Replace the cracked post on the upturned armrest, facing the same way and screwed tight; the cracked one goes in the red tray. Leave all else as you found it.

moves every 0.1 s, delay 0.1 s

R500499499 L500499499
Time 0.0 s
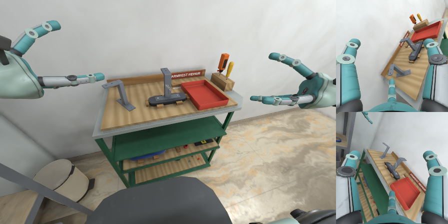C541 R571543327410507543543497590142t500418647i571541647m429541647e635591256 L440526324547507588585522453142t500582647i571459647m429459647e361566253 E488540

R500497499 L500497499
R500492499e500493501 L500492499e500494501
R499484498e500485501 L499485498e500487500
R499476498e500477500 L499476498e500479500
R499469498e501470501 L499469498e500472501
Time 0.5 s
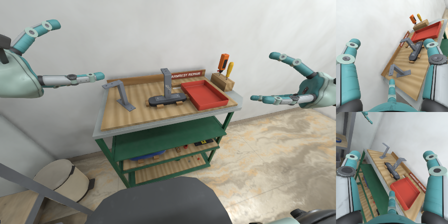C541 R571542327410507543543497590142t500418647i571541647m429541647e635591256 L440526325547507588585522453142t500582647i571459647m429459647e362565253 E488540

R499466498e501467502 L500466498e501469502
R500465499e501466502 L500465499e501468502
R501501500 L499498500
L499498500500500500500
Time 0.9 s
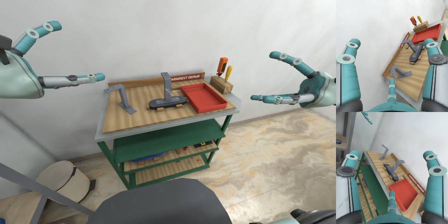C541 R571542327410507543543497590142t500418647i571541647m429541647e636590256 L440526324547508588585521453142t500582647i571459647m429459647e362566253 E488540

hold
hold
hold
R499498499 L499499499
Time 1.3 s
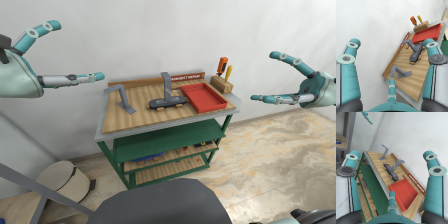C541 R571542327410507543543497590142t500418647i571541647m429541647e635590256 L440526325547508588585521452142t500582647i571459647m429459647e362566253 E488540

Le502506504
hold
Le505510509
hold
hold
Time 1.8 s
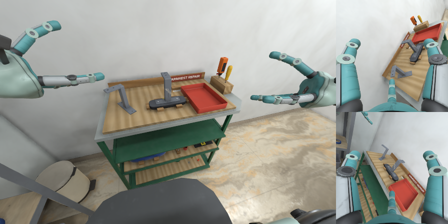C541 R571542327410507543543497590142t500418647i571541647m429541647e636590256 L440526325547508588585521453142t500582647i571459647m429459647e362567254 E488540

hold
hold
hold
B504496500
B511489501
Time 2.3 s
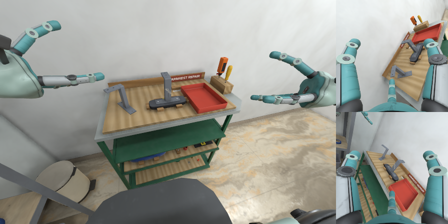C541 R571542327410507543543497590142t500418647i571541647m429541647e635590256 L440526325547508588585521453142t500582647i571459647m429459647e363568255 E488540

B519480502
B526473503
B532466503
B538460503
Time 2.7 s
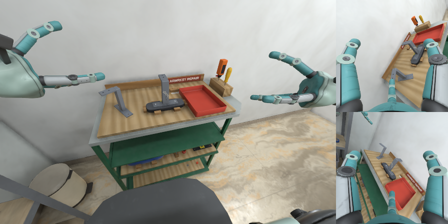C541 R572542327410507544543497590142t500418647i571541647m429541647e635590255 L440526325547508588585521452142t500582647i571459647m429459647e362568255 E488540

B542455504
B546451505
B549448505
B551446505
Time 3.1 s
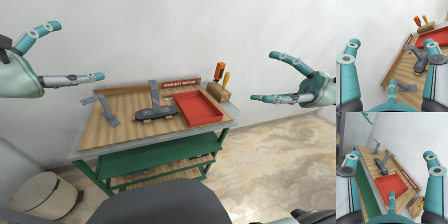C541 R571542327410507544543497590142t500418647i571541647m429541647e634590254 L440526325547508588585521453142t500582647i571459647m429459647e361568253 E488540

B552446505
B551447505
B549449504
B545452504
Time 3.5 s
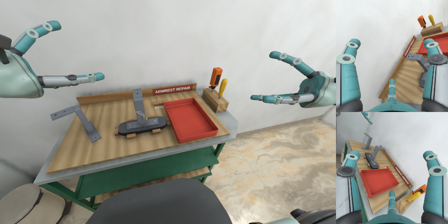C541 R571542327410507543543497590142t500418647i571541647m429541647e633590253 L440526325547508588585521452142t500582647i571459647m429459647e361568252 E488540

B541456504
B536462504
B530468503
B524476502
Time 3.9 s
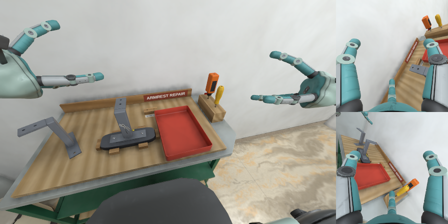C541 R571542326410507543543497590142t500418647i571541647m429541647e633590253 L440526324547508588585521453142t500582647i571459647m429459647e361568253 E488540

B516483501
B509491501
hold
hold
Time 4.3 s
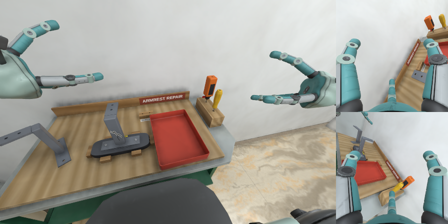C541 R571542326410507543543497590142t500418647i571541647m429541647e635590255 L439526324547508588585521453142t500582647i571459647m429459647e362568253 E488540

hold
hold
hold
hold
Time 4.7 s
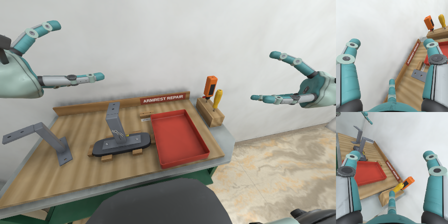C541 R571542327410507543543497590142t500418647i571541647m429541647e636590256 L440526325547508588585521452142t500582647i571459647m429459647e363568256 E488540

hold
hold
hold
hold
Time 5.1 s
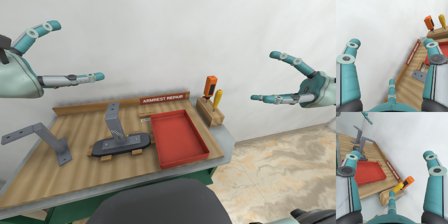C541 R571542327410507543543497590142t500418647i571541647m429541647e635590256 L440526325547508588585521452142t500582647i571459647m429459647e363568255 E488540

hold
E501502
E506514
E513529
E516536
hold
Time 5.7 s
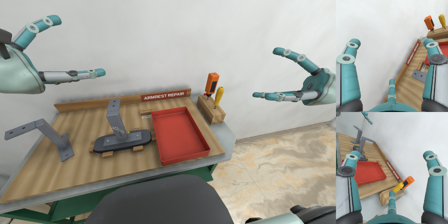C543 R573541326411507545545497589142t500418647i571541647m429541647e636589254 L441525326548508587585521451142t500582647i571459647m429459647e363567258 E489542

hold
hold
hold
hold
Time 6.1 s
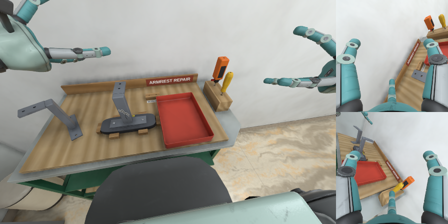C549 R577539324413507549549497587142t500418647i571541647m429541647e637587250 L446523329552508585582521448142t500582647i571459647m429459647e365565265 E492548

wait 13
R499499500499500501500
R499500501498500501500
R498501503496499502500e499501506
R497503504494499502500e498503509
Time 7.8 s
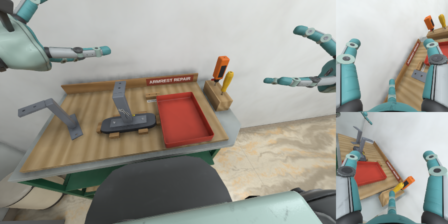C549 R577539324413507549549498587142t500418647i571541647m429541647e637587250 L446523330552508585582521447142t500582647i571459647m429459647e365565265 E492548

R497504506493498503500e497504512
R496505507491498504500e496504514
R495505508490498504500e496504515
R493506510488498505500e495504517
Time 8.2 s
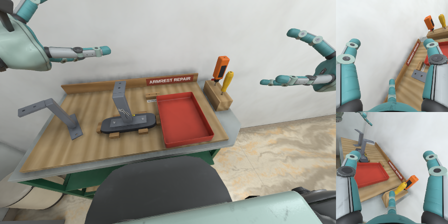C549 R576541326412508546547507588142t500418647i571541647m429541647e636588252 L446523330552508585582521447142t500582647i571459647m429459647e365565265 E492548

R492506511486497505500e495503519
R490507513485497505500e494503522
R489507514484497505500e494502523
R487508515482496505500e493502526
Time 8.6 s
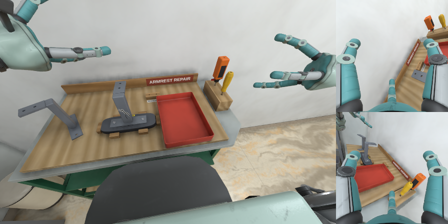C549 R574543330410510542544522587142t500418647i571541647m429541647e635589258 L446523330552508585582521447142t500582647i571459647m429459647e365565265 E492548

R485508516481496504500e492500528
R483508516479496504500e491499530
R481507517479496503500e490497532
R479507517477496502500e490495533
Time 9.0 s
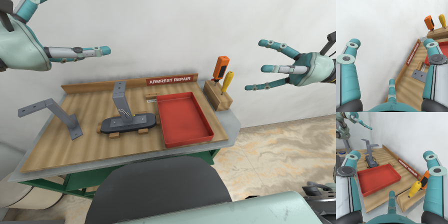C549 R569546335408514536538542582142t500418647i571541647m429541647e632590266 L446523329552508585582521448142t500582647i571459647m429459647e365565265 E492548

R477506518477496501500e489492535
R475505518475496499500e489489536
R474504518475497498500e488486536
R474504517474498497500e488483536
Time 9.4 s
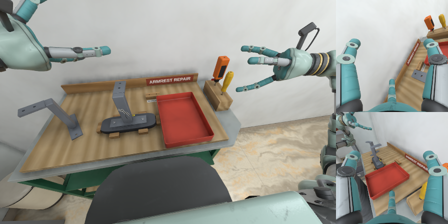C549 R562549341406521527534562571142t500418647i571541647m429541647e629588276 L446523329552508585582521448142t500582647i571459647m429459647e365565265 E492548

R473503516474499495500e487480536
R474502516474500493500
R474501515474501492500
R476500515474503490500
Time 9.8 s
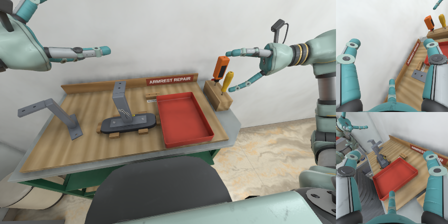C549 R554550346407533518537577551142t500418647i571541647m429541647e625582287 L446523329552508585582521448142t500582647i571459647m429459647e365565265 E492548

R477499514474505489500e487468531
R479498513474507487500e487465529
R482497512475509485500e488461526
R486497511476511484500e488458524
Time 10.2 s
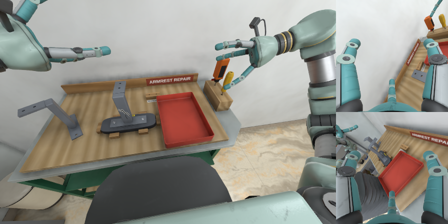C549 R547551350413548511549583526142t500418647i571541647m429541647e621573297 L446523329552508585582521448142t500582647i571459647m429459647e365565265 E492548

R489497510477513482500e488457521
R493497509478516481500e488458518
R497497508480518480500e489457516
R502496508481520480500e489456511
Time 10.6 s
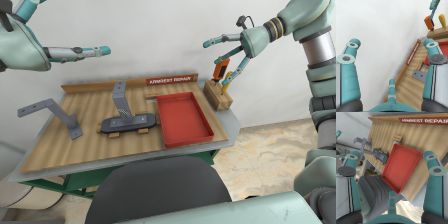C549 R544551354425566508566575498142t500418647i571541647m429541647e618560304 L446523329552508585582521448142t500582647i571459647m429459647e365565265 E492548

R506495507483521479500e490455508
R511494506484523479500e489455507
R514491505486525479500e490455503
R518490504487527480500e491456500
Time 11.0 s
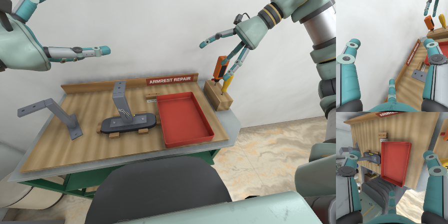C549 R547551356443582509577556469142t500418647i571541647m429541647e615546306 L446523329552508585582521447142t500582647i571459647m429459647e365565264 E492548

R521488503489528481500e492457497
R524485502491529482500e493458494
R526483500493529484500e494461493
R527482499494528485500e494464492
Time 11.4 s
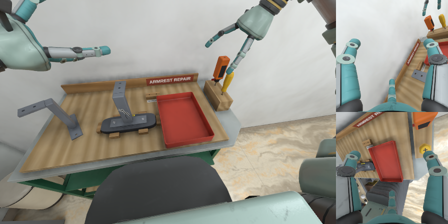C549 R554548358465593512572535441142t500418647i571541647m429541647e613532306 L446523329552508585582521448142t500582647i571459647m429459647e365565264 E492548

R528482498495528487500e495467490
R528481497496527488500e495468490
R527481497498526489500e496471489
R526481495499524490500e496473489
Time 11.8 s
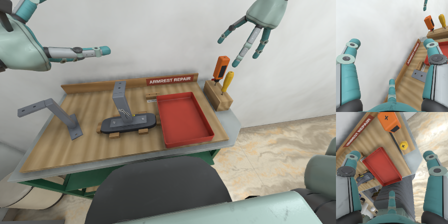C549 R563543358482597514555522419142t500418647i571541647m429541647e612522302 L446523329552508585582521447142t500582647i571459647m429459647e365565264 E492548

R524482495499523491500e496476489
R522483494500521493500
R520484495500519494500
R518486494500516495500
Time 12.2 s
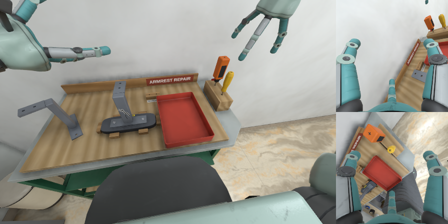C549 R571537357495598516535517408142t500418647i571541647m429541647e611514298 L446523329552508585582521447142t500582647i571459647m429459647e365565265 E492548

R515488495500513496500
R512490495500510497500
R508493496500508498500
R505495497500505498500
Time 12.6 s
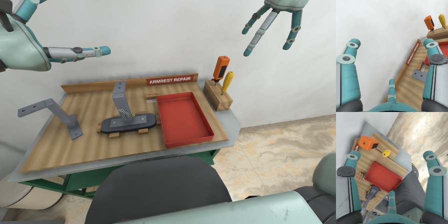C549 R576534356501599517523516404142t500418647i571541647m429541647e611510296 L446523329552508585582521447142t500582647i571459647m429459647e365565265 E492548

R503497498
hold
hold
hold
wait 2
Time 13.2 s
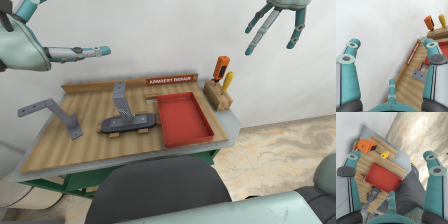C549 R577533355503599517520516403142t500418647i571541647m429541647e611509295 L446523329552508585582521447142t500582647i571459647m429459647e365565265 E492548

R499498498
hold
hold
R500498498
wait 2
R500499500t500501500i499500500m501500500 Lt500499500i499501500m501501500
R498503507499500500500t500509500i492496500m508496500 L500499498498500498500t500491500i492505500m508505500
R496507517498500501500t500512500i490494500m510494500 L499500498495501495500t500488500i490506500m510506500
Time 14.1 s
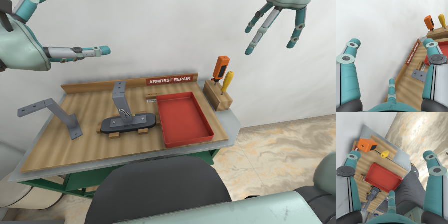C549 R577533355503599517520516403142t500419647i570541647m430541647e611509295 L446523329552508585582521447142t500581647i570460647m430460647e365565265 E492548

R493514533496500501500t500511500i491494500m509494500 L498502497490501491500t500489500i490506500m510506500
R491520547494500502500t500508499i491495499m509495499 L496505496486501488500t500492500i491505500m509505500
R488527559493500501500t500506500i491495500m509495500 L494507495483501485500t500494500i490505500m510505500
R487530562492501501500t500505500i491495500m509495500 L493508493482501484500t500495500i490505500m510505500
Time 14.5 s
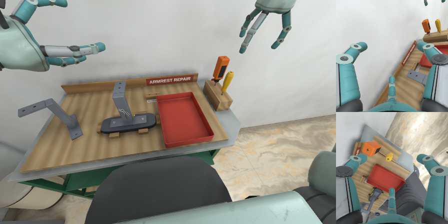C549 R574538365502599512520511403117t500433647i557533647m443533647e605509301 L445524329554511584583508445117t500568647i558467647m442467647e365565265 E492548

R489528555494501501500t500506500i490494500m510494500 L493508493483501485500t500495500i490505500m510505500
R491523544495500501500t500507500i490494500m510494500 L494507493485501487500t500493500i490506500m510506500
R494519535496500501500t500508500i490494500m510494500 L495506493487501489500t500492500i490506500m510506500
R495516526t500508500i496498500m504498500 L496506493487501490500t500492500i490506499m510506499
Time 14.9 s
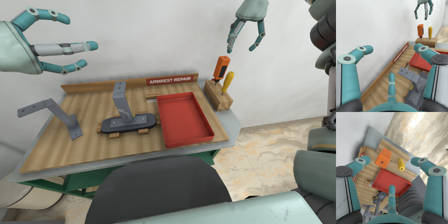C549 R571546382501600504519504402095t500440647i546527647m454527647e587512314 L443527327557517580582485445095t500560647i546473647m454473647e365567262 E492548

R496514518498500500500t500508500i496498500m504498500 L496506494488500490500t500492500i490506495m510506495
R498514511498500500500t500508500i497498500m503498500e445519521 L495506495488500490500t500492500i496503499m504503499
R498510506499500500500t500508500e443521519 L495506495487500490500t500491499i496503495m504503495
Rt500504500i490494499m510494499 L494507493484500488500t500489496
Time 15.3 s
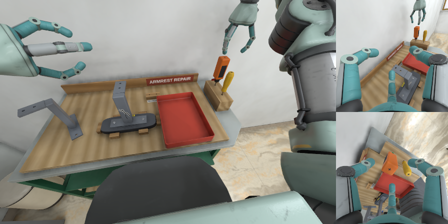C549 R570551389500600500519500402081t500450647i541524647m459524647e571516321 L442530325559521578579469448073t500550647i536479644m464479644e364568261 E492548

R498501499t500501500i499500500m501500500 L493509492482499487500t500499500i497502499m503502499
Rt500502500i501500500m499500500 L493511491480499485500t500489499i487507495m513507495
Ri503502500m497502500 L493511491479498485500t500496496i500500499m500500499
L493512491478498485500t500490497i493504497m507504497e499510495
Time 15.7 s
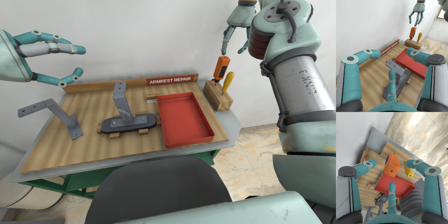C549 R569552390500600501519501402074t500454647i538522647m462522647e560520324 L440533323562527573574449456055t500541646i529484640m471484640e364570258 E492548

Re496503500 L492512492478498485500t500487495i489507495m511507495
L492512491478498485500t500501498i505497501m495497501
L492512491478498485500t500505499i508495502m492495502
L492512491478497486500
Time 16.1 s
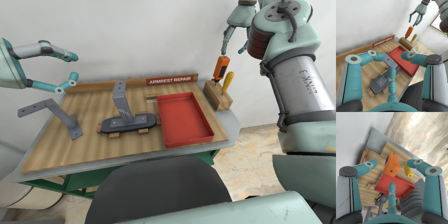C549 R569552390500600501519501402075t500455647i539523647m461523647e560520324 L437537320566533568564429472045t500533641i526486639m474486639e363572256 E492548

L492512491478497486500
L492512491477496487500
L492512491477496487500t500500499
L492513491477496488500
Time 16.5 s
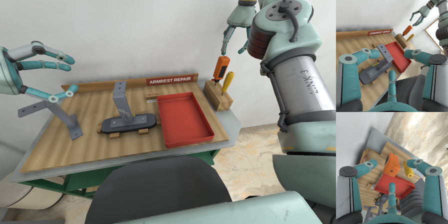C549 R569552390500600501519501402075t500455647i539523647m461523647e560519324 L435542318569538561553415493061t500539641i533481641m467481641e362574253 E492548

L492512491477496487500t500501500
L492512492477496488500
L492512492477496488500e500506496
Re496504501 L493513492477495489500
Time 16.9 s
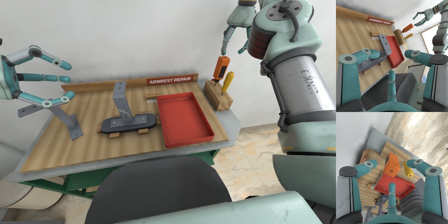C549 R569552390500600501519501402075t500455647i539523647m461523647e560519324 L432546315572543554540410517062t500539641i534481641m466481641e362575250 E492548

L493513491477495489500
L493513491476495489500
L492513491476495489500
L493513491476495490500
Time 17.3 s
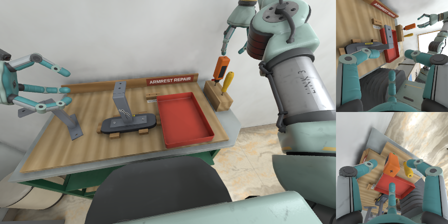C549 R570552390500600501519501402075t500455647i539523647m461523647e560520325 L429551313575547547528413541062t500539641i534481641m466481641e361577248 E492548

L493512492476494491500
L494512492476494491500
L494512492476494491500
L494513492475494491500e500503497
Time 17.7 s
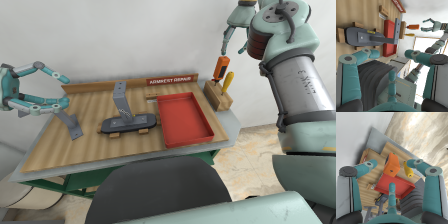C549 R569552390500600501519501402075t500455647i539523647m461523647e560520325 L427555310578549539516425564062t500539641i534481641m466481641e361577245 E492548

L494513492475494492500e499503497
Re498503501 L494513492475494492500e499503498
L495513492476494493500
L496513492475494493500
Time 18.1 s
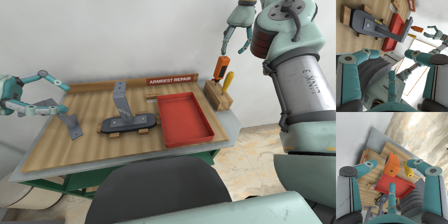C549 R570552390500600501519500402075t500455647i539523647m461523647e561519324 L425559308580551531505443582062t500539641i534481641m466481641e360578243 E492548

L496513493475494494500
L498512493475494494500
L499511494476494495500
L501510495477494495500
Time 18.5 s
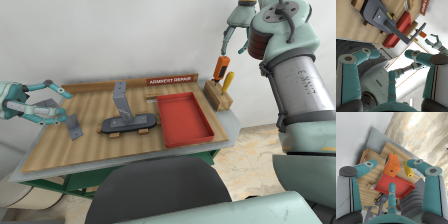C549 R569552390500600501519501402075t500455647i539523647m461523647e560520325 L424564306582553522496467594062t500539641i534481641m466481641e360578242 E492548

L502509497479495496500
L503506498484496497500
L504504499488497498500
hold
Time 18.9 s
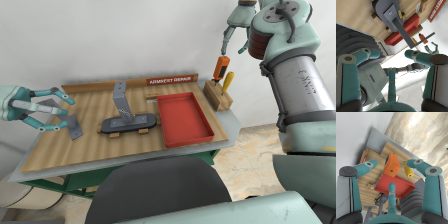C549 R569552390500600501519501402075t500455647i539523647m461523647e560520324 L424567305584553515490489599062t500539641i534481641m466481641e360578242 E492548

hold
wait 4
R502501496 L502498498
R503502496 L502497498
Re503502500
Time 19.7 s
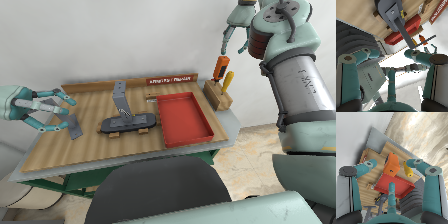C549 R569552390500600501519501402075t500455647i539523647m461523647e560520324 L425567305584553514488493599062t500539641i534481641m466481641e360578243 E492548

hold
hold
hold
hold
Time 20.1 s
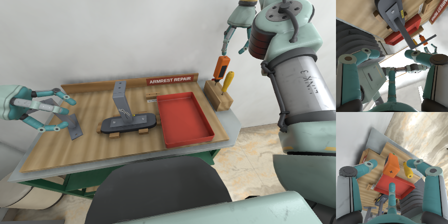C549 R570553390500600501519500402075t500455647i539523647m461523647e561519324 L425566305584553514488493599062t500539641i534481641m466481641e360578243 E492548

L501499498
R501501496e510497500
R499504495499500500500e529493492
R496506492500500500500e545490488
R493508490e544492488
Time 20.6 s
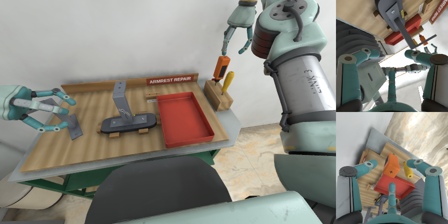C549 R570553390500600500519500402075t500455647i539523647m461523647e564519324 L425567305584553514488493599062t500539641i534481641m466481641e361578243 E492548

R492513489501500501500
R491525490
R491538492
R493549494
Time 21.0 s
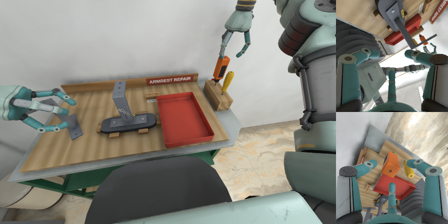C549 R568557388500600501519501402075t500455647i539523647m461523647e578517320 L425566305584553514488493599062t500539641i534481641m466481641e360578243 E492548

R496552496
R499551497
R500544497
R500534498
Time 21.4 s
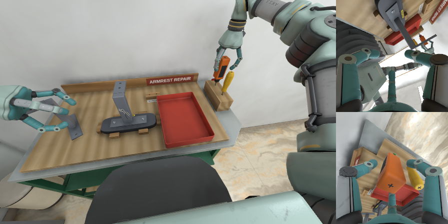C549 R566572387500600500519500402075t500455647i539523647m461523647e587525320 L425567305584553514488493599062t500539641i534481641m466481641e360578243 E492548

R500524498
R500516499
R501510499
hold
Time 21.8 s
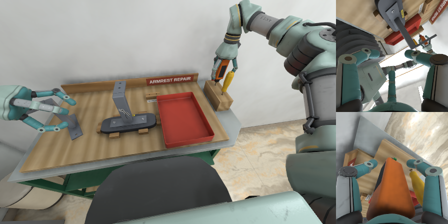C549 R566582386500600500519500402075t500455647i539523647m461523647e590530320 L425566305584553514488493599062t500539641i534481641m466481641e360578243 E492548

R501502498
hold
hold
hold
